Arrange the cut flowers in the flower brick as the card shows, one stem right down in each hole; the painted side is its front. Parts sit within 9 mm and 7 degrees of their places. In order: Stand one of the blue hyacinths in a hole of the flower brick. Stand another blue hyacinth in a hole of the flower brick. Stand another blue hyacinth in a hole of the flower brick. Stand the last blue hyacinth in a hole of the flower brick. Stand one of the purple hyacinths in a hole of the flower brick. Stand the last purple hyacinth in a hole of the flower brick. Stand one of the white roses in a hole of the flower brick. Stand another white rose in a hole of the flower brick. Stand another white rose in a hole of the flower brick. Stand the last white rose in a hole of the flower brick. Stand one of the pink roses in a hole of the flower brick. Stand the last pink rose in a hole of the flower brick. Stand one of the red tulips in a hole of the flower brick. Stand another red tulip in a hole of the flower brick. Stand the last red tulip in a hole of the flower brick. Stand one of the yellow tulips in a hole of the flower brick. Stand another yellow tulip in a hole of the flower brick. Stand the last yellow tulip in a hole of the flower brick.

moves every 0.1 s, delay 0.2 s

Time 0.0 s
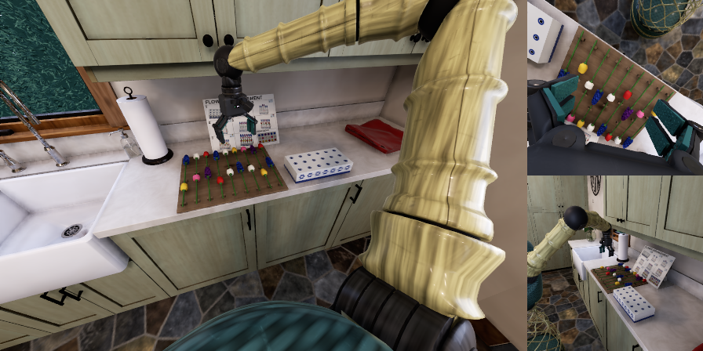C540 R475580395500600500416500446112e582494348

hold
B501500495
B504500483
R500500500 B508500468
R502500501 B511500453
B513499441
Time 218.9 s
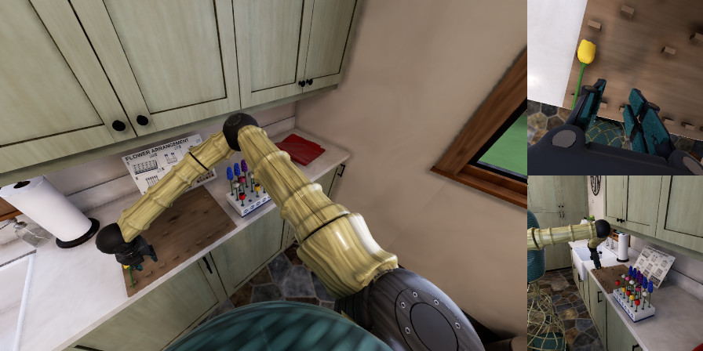C540 R380677323490599513577499564041e479568371

R475500487492500494500
R485500492496500497500
R494500496
hold
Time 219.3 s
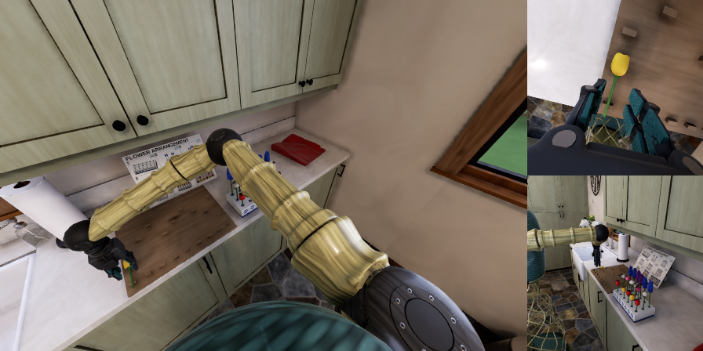C540 R368677317500600500577500564041e469575365

R501500500500500500500
hold
hold
R500500500
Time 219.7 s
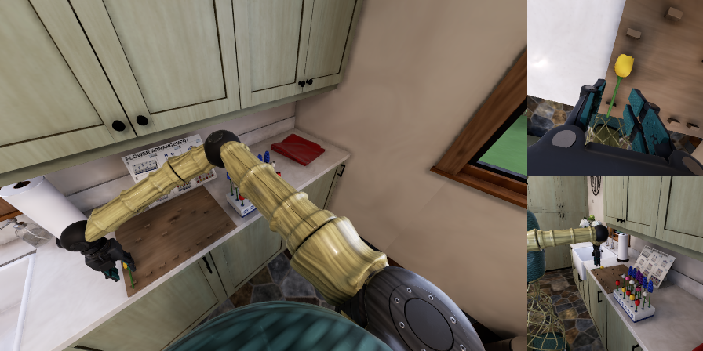C540 R368677317500600500577500564041e469575365

hold
R500500501
R500500501
R501500501
hold
R500500500
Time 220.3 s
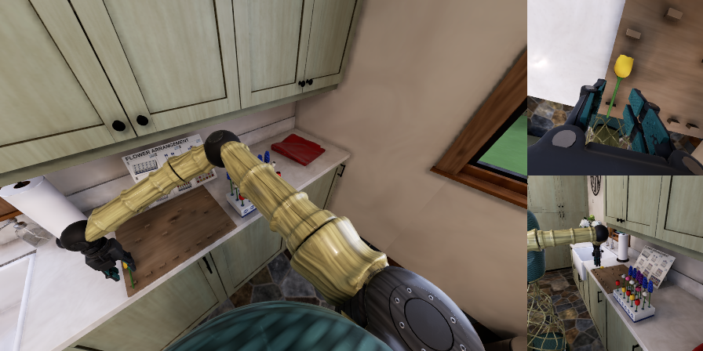C540 R368677317500600500577500564041e469575365

hold
R500504499500500500481
R500510499
R501516499
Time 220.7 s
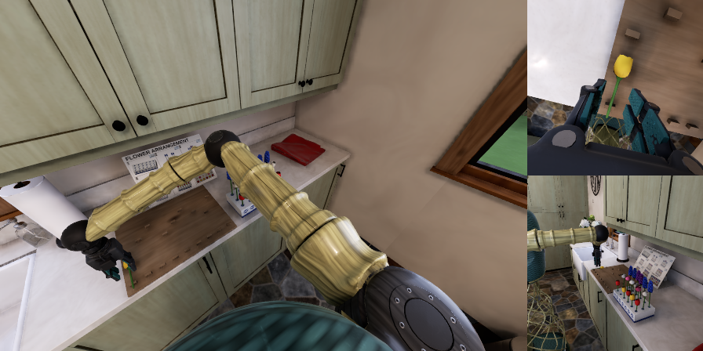C540 R368678317500600500577500564036e469575365

R501520499
R500518500
R499514500
R500508500
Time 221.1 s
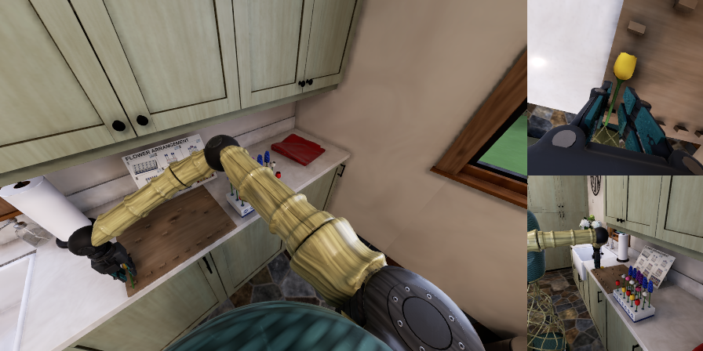C540 R368685317500600500577500564022e468580364

R501503499
hold
hold
R500500500500500500478
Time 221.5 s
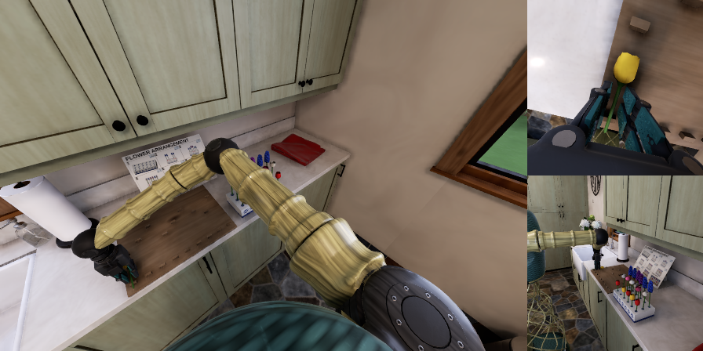C540 R368688317500600500577500564022e468581364

hold
hold
hold
hold
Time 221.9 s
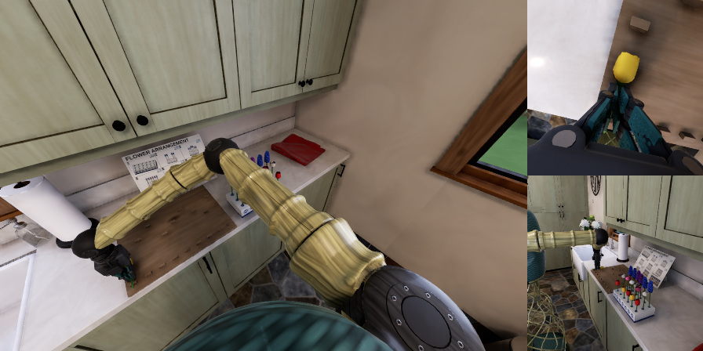C540 R368688317500600500577500564005e468581364

hold
R500498500
R500496500500500501500
R500488499504500503500
R501476499509500507500
R501469498512500510500
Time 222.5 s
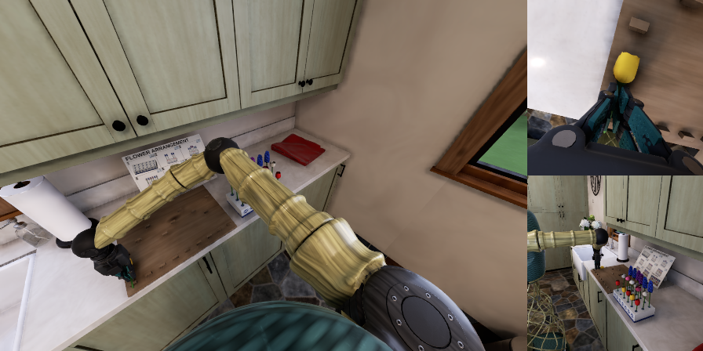C540 R368686317499600501577500564005e468579364

R501471497513500511500
R501480498510500508500
R500491499505499504500
hold
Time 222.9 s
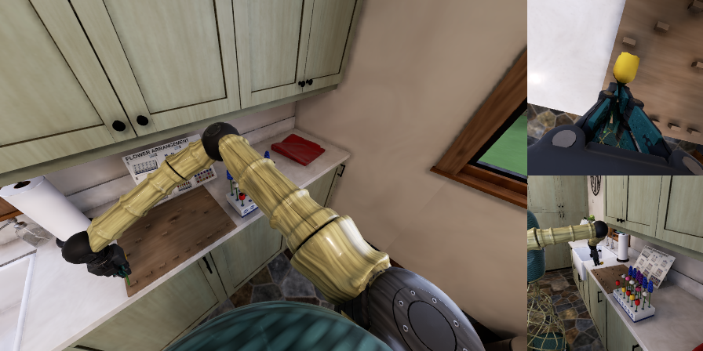C540 R368674316485597518577500564005e468564364

R500501500500500500500
hold
R504499502501500501500
R509498505502500502500
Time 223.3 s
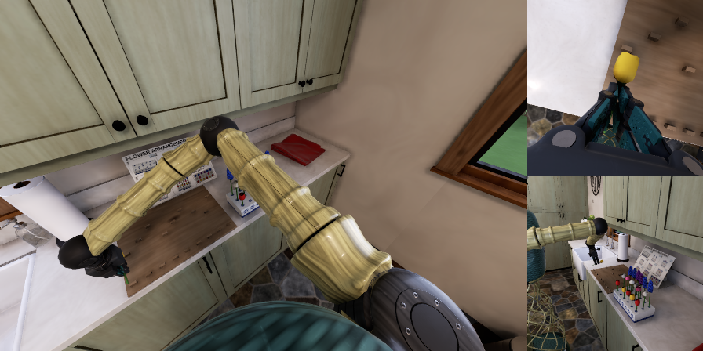C540 R369673316483596520577500564005e469564363

R519495512505500504500
R531493520508500506500e526484514
R540492524510500508500e534484518
R545491526511500509500
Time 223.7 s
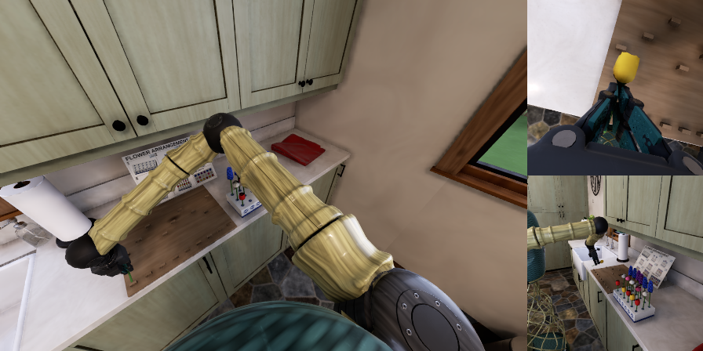C540 R375672320478594526576500565005e476559367

R546491527512501509500
R546492527513501509500
R546492526513500510500
R547493526512500510500
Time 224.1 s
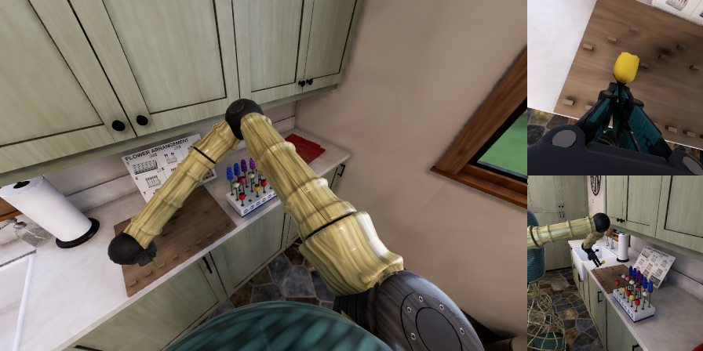C540 R396668333464583543577500564005e492553375

R548493527512501510500
R548493526513501509500
R547494526513500509500
R547494526513500510500
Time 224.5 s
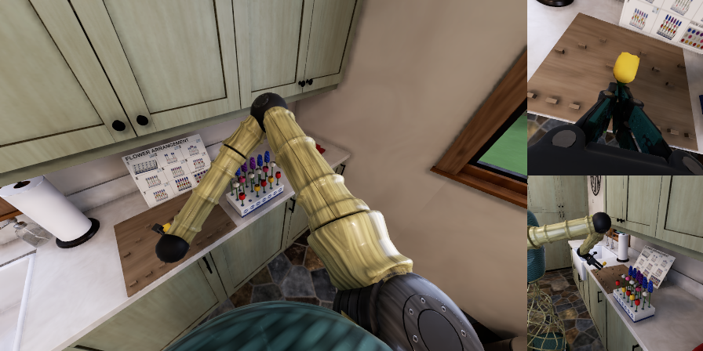C540 R415665343453569555577501564005e511553382

R548495526513501510500e544510510
R549496526513501510500e544510508
R548496526513501510500
R547496526513501509500
